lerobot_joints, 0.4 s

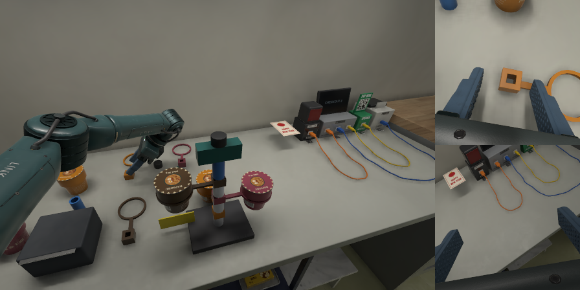R joints 126 85 -95 123 -103 68 37, 474 -351 1202, 82 6 -57, 8 -100 0, 110. L joints 87 29 -111 49 -109 104 135, 542 424 908, -31 64 -71, 90 43 -1, 54. Torso joints 396. Base. Head 14 34. Camera 115 22 1342, 80 20 -57, 25 -97 0
{"right_j1.pos": 125.5, "right_j2.pos": 84.7, "right_j3.pos": -95.1, "right_j4.pos": 123.4, "right_j5.pos": -102.5, "right_j6.pos": 68.4, "right_j7.pos": 37.4, "right_grip.pos": 100, "left_j1.pos": 86.6, "left_j2.pos": 29.1, "left_j3.pos": -110.6, "left_j4.pos": 49.1, "left_j5.pos": -108.8, "left_j6.pos": 104.1, "left_j7.pos": 135.0, "left_grip.pos": 49, "t1.pos": 395.6, "forward.pos": 0.0, "left.pos": 0.0, "turn_left.pos": 0.0, "pan.pos": 14.3, "tilt.pos": 34.5}

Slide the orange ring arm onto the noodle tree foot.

{"right_j1.pos": 125.5, "right_j2.pos": 84.8, "right_j3.pos": -95.2, "right_j4.pos": 123.4, "right_j5.pos": -102.5, "right_j6.pos": 68.4, "right_j7.pos": 37.4, "right_grip.pos": 100, "left_j1.pos": 84.4, "left_j2.pos": 29.7, "left_j3.pos": -110.9, "left_j4.pos": 46.8, "left_j5.pos": -109.6, "left_j6.pos": 101.1, "left_j7.pos": 134.4, "left_grip.pos": 49, "t1.pos": 395.6, "forward.pos": -0.1, "left.pos": 0.2, "turn_left.pos": 0.0, "pan.pos": 14.3, "tilt.pos": 34.5}
